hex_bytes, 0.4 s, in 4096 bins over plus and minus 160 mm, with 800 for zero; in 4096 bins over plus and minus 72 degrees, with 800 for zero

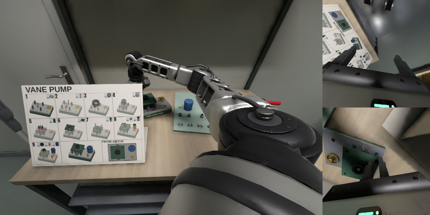R -114 329 507, 0 100 0, -60 0 -80, 15. L -309 149 105, 0 100 0, -62 0 -79, 110. Base. Head -52 36. Camera 437, 0 59 81, 100 0 0

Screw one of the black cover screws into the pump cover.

80A7FF7F2800800800FEF800800800800800800000800800800800800
